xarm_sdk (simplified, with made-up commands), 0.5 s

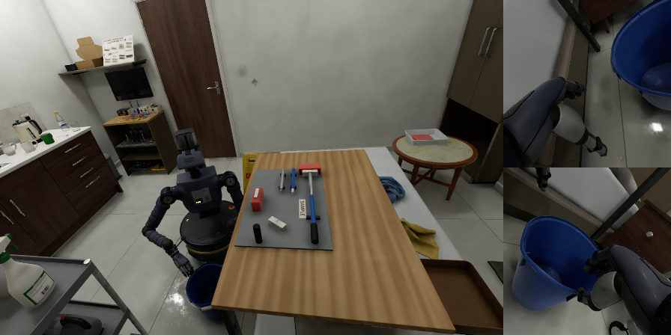R 468 -182 305, 26 15 -95, 79 54 30, 31, tips 16 27 123, 21 72 125, 4 75 125, -12 78 122, -27 80 109. L 489 143 306, 0 0 -100, -100 0 0, 96, tips 15 12 123, 21 -106 124, 4 -106 125, -13 -107 122, -28 -104 102. Base. Camera 1526 142 1583, -84 15 -51, 26 96 -14
right.set_servo_cartesian([468.4, -181.7, 305.1, 162.7, 1.2, 123.9])
right.set_gripper_position(278)
right.move_thumb(15.6, 26.9, 122.7)
right.move_index(21.0, 71.9, 124.5)
right.move_middle(4.1, 74.8, 124.6)
right.move_ring(-12.4, 77.8, 121.7)
right.move_little(-27.5, 80.3, 109.0)
left.set_servo_cartesian([489.2, 143.4, 306.5, -180.0, 0.0, -90.0])
left.set_gripper_position(850)
left.move_thumb(15.0, 12.0, 123.1)
left.move_index(21.1, -105.7, 124.2)
left.move_middle(4.0, -106.2, 125.3)
left.move_ring(-12.6, -106.9, 121.5)
left.move_little(-28.1, -104.4, 102.2)
base.move(0.0, 0.0, 0.0)

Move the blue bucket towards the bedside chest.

right.set_servo_cartesian([446.8, -157.9, 304.2, 158.1, 2.5, 132.8])
right.set_gripper_position(410)
right.move_thumb(14.6, 16.0, 123.9)
right.move_index(21.0, 77.7, 125.3)
right.move_middle(4.1, 77.8, 124.9)
right.move_ring(-12.5, 77.6, 121.7)
right.move_little(-27.5, 81.1, 109.2)
left.set_servo_cartesian([489.1, 143.5, 306.6, -180.0, 0.0, -90.0])
